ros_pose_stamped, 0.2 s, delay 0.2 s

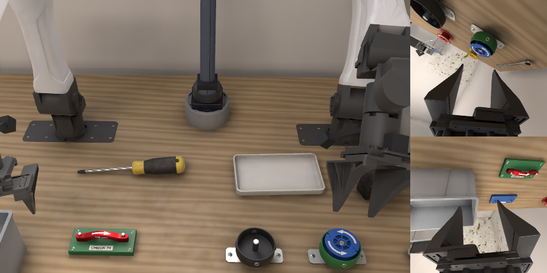R 373 -304 915, 36 14 -92, -28 96 4, 75. L 339 240 897, 76 -15 -63, -8 95 -31, 62. Camera 799 7 1472, -73 -1 -68, -2 100 0
right_pose: {position: {x: 0.3732, y: -0.3037, z: 0.9149}, orientation: {x: -0.137, y: 0.970, z: 0.045, w: 0.194}}
right_gripper: {position: 0.0750}
left_pose: {position: {x: 0.3392, y: 0.2399, z: 0.8972}, orientation: {x: -0.101, y: 0.898, z: -0.127, w: 0.408}}
left_gripper: {position: 0.0620}

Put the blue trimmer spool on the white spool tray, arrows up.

left_pose: {position: {x: 0.3461, y: 0.2346, z: 0.8856}, orientation: {x: 0.097, y: 0.889, z: -0.094, w: 0.438}}
